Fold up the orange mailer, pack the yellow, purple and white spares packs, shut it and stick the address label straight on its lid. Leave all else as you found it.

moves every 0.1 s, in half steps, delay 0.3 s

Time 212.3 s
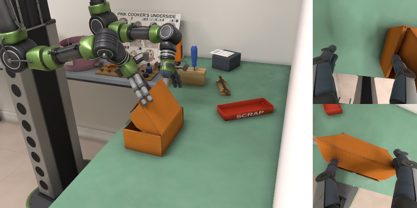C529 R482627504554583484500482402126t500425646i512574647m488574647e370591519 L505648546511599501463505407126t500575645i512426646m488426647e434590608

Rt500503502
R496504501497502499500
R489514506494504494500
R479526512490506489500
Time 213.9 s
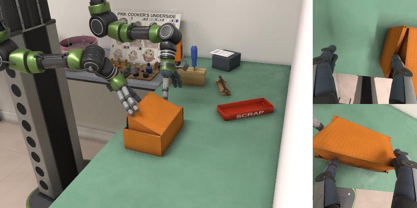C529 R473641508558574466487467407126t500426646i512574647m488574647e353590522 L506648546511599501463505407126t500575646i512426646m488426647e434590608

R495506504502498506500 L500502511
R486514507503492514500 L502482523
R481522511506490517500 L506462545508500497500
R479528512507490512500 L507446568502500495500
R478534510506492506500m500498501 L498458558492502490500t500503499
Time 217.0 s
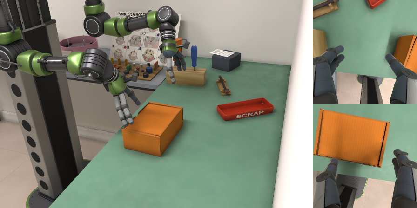C529 R471640492536593495480502402126t500425646i512574647m488574647e374590515 L516631567528596498466509407091t500555646i512447647m488447647e427590614

R520504403528520520500 L577442595522502473500t500489500i500512500m500512500
R511502443517512513500 L575446596524508472500t500489500i500512500m500512500
L575446601528514473500t500488500i500512500m500512500
L573448603531522474500t500487500i500512500m500512500
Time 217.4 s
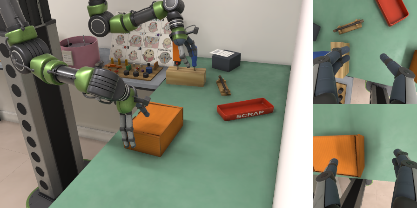C529 R477642468521597514462521410126t500425646i512574647m488574647e393583497 L531622583542590508469523408065t500542646i512460647m488460647e432590613

R498500501500502500500 L572452606534530475500t500497499i500501499m500502499
L569460609537542478500t500490497i500508498m500509498
L567468614540554481500t500495500i500504500m500504500
L559480621540562488500t500490498i500507499m500507499
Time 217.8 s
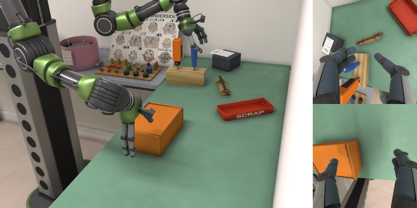C529 R478642463517597519458525413126t500425646i512574647m488574647e396581493 L544612600557581517466542416036t500528646i512474647m488474647e438589614

L551488628540568492500t500480492i500516495m500516495
L539500633538568495500t500497500i500502500m500503500
L530508636535566496500t500507503i500496502m500496502
L522516637533560497500
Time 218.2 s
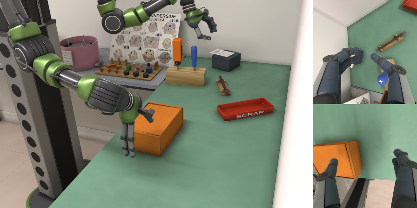C529 R478642463517597519457525413126t500425646i512574647m488574647e396581494 L556607619570570514448562441022t500519644i512480646m488480646e447587618

L517524636533558497500
L512534634532556495500
L508544629532554495500
R498498501 L506558623532554495500
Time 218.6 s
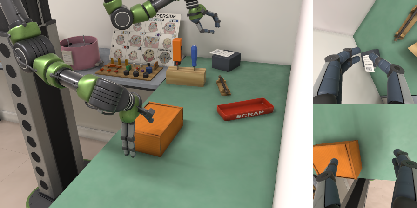C529 R478642463517597519457525413126t500425646i512574647m488574647e396581494 L562609642574567500435572478023t500521645i512480646m488480647e453585625

L505572615534554494500
L506590600534554494500
L505600583533552492500
L501594561528542494500
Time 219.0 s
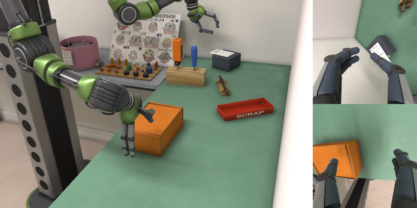C529 R478642463517597519457525413126t500425646i512574647m488574647e396581494 L564617664574566488435575513025t500522645i512479647m488479647e457582633

L500576542519530495500
L497548522
L499522509506508498500
hold
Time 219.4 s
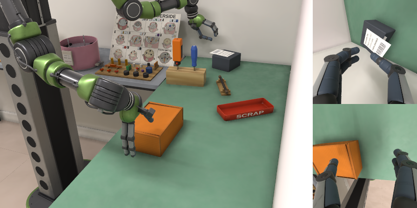C529 R478642463517597519457525413126t500425646i512574647m488574647e396581494 L566633677572566478446573542025t500522645i512479647m488479647e460579639

hold
hold
hold
hold
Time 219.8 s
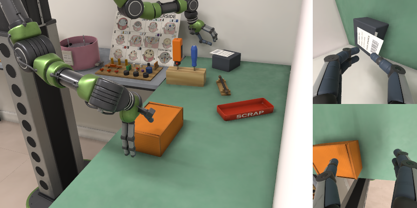C529 R478642463517597519457525413126t500425646i512574647m488574647e396581494 L566638679571566477449572548025t500522645i512479647m488479647e461578640

hold
L497496497
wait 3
L499516504
L500536511
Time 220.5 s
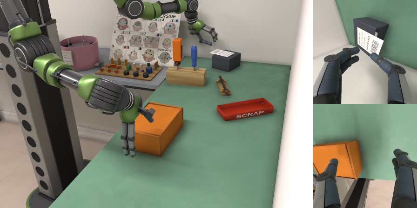C529 R478642463517597519457525413126t500425646i512574647m488574647e396581494 L566638679571566477449572548025t500522645i512479647m488479647e461579640

L500556517498498501500
L500562519
L503556514497498499500
L507544508497500497500
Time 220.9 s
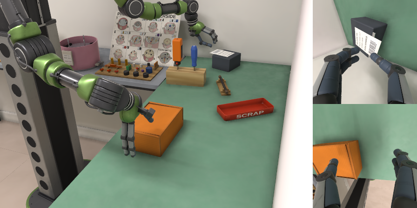C529 R478642463517597519457525413126t500425646i512574647m488574647e396581494 L566643680571566476449572547025t500522645i512479647m488479647e463577641

L512526498
L519510487499500496500
L522502479
L522498479499500498500
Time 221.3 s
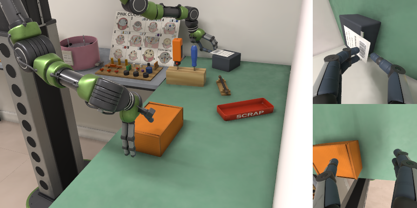C529 R478642463517597519457524413126t500425646i512574647m488574647e396581494 L568652682572565475450573546025t500522645i512479647m488479647e467574644

L515498484499500498500
hold
L499498496
hold
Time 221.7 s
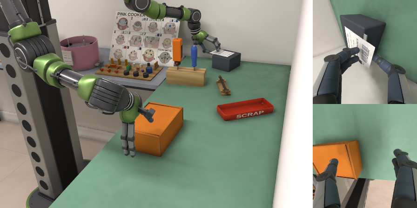C529 R478642463517597519457525413126t500425646i512574647m488574647e396581494 L572652679573564475451574546025t500522645i512479647m488479647e470572644

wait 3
L496496501t500496500i500504500m500505500
L496494501t500495500i500505500
L494492502t500495500i500505500m500505500
L494490502t500495500i500505500m500506500
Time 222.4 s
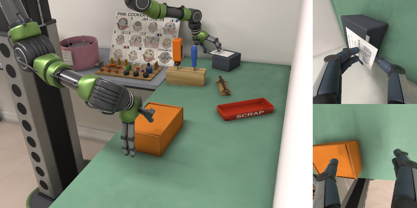C529 R478642463517597519457525413126t500425646i512574647m488574647e396581494 L572652679573564475451574545024t500521645i512480647m488480647e470572644

L492490503t500495500i500505500m500505500
L494490502t500495500i500505500m500506500
Lt500495500i500505500m500506500
Lt500495500i500505500m500506500
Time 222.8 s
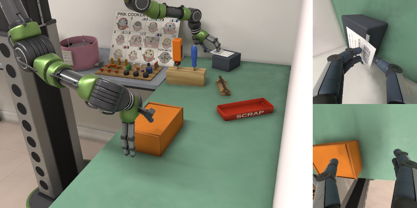C529 R478642463517597519457524413126t500425646i512574647m488574647e396581494 L571651679573564475451574545011t500514645i512486647m488487647e469573644

Lt500495500i500505500m500506500
Lt500495500i500505500
Lt500497498i500503498m500503498
Lt500493496i500506497m500506496
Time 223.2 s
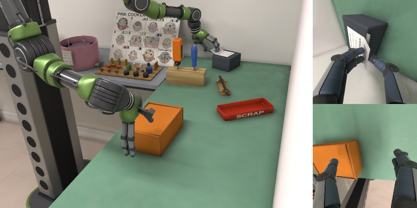C529 R478642463517597519457525413126t500425646i512574647m488574647e396581494 L571651680573564475451574545000t500509646i512491647m488493647e469573644

Lt500489494i500509495m500510495
Lt500489494
Lt500489495i500510496
Li500509496m500510496
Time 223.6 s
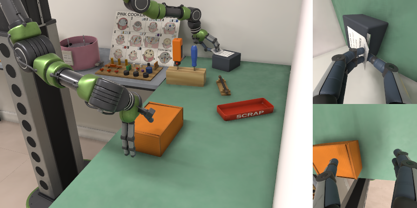C529 R478642463517597519457525413126t500425646i512574647m488574647e396581494 L571651680573564475451574545000t500507645i512492646m488493647e469573644

L494496500
hold
hold
hold
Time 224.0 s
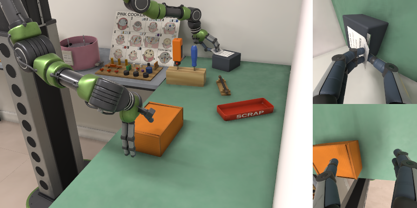C529 R478642463517597519457524413126t500425646i512574647m488574647e396581494 L571651680573564475451574545000t500507645i512492646m488494646e469573644

L496482499
L499468496
L501450496
L503438490
L506426487
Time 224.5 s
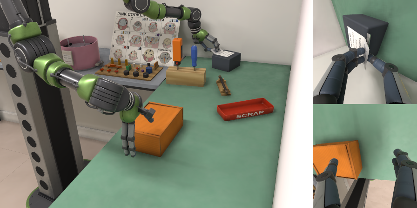C529 R478642463517597519457524413126t500425646i512574647m488574647e396581494 L571650680573564475451574545000t500507645i512493646m488495646e468574643

L507414485
L505408479498500501500
L501408468498498501500
L491418435496494501500
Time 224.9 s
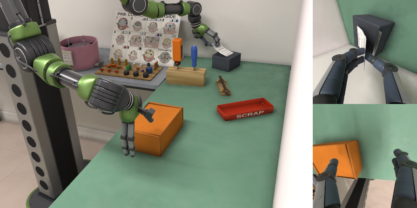C529 R478642463517597519457525413126t500425646i512574647m488574647e396581494 L572639678573564475451574545000t500506644i512493646m488495646e466576641

L480430399497488503500
L467442374497484503500
L459446364499480503500
L455450363500480500500
